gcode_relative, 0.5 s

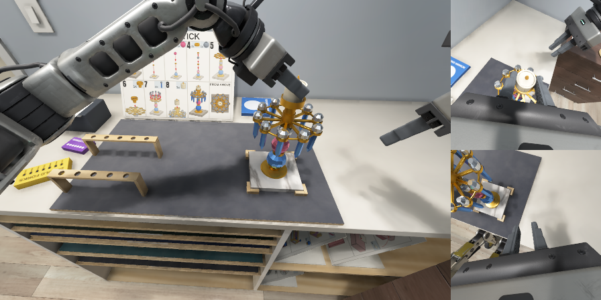R 407 -295 191, 37 22 -90, 52 -85 0, 24. L 458 -104 260, 20 -76 -62, -97 -26 0, 36. Base. Head 3 44. Camera 122 5 411, 72 4 -69, 6 -100 0

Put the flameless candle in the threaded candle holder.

T2 G91 G1 X-0.2 Y2.2 Z2.7 A0.0 B0.0 C0.0 S47.3
